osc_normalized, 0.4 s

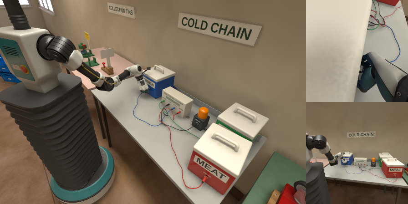R 521 -426 43, 43 5 -90, -61 -72 -34, 6, tips 17 32 107, 19 59 108, 7 45 63, -10 43 55, -22 42 50. Base. Camera -539 -836 771, 76 25 -60, 33 -94 4

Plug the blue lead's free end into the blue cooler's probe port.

[-0.168, 0.093, 0.133, 0.000, 0.000, 0.000, 0.68, 0.000, -0.022, 0.000, -0.008, 0.041, -0.001, 0.000, -0.008, 0.068, 0.001, -0.014, 0.047, 0.003, -0.017, 0.032, 0.000, 0.000, 0.000]
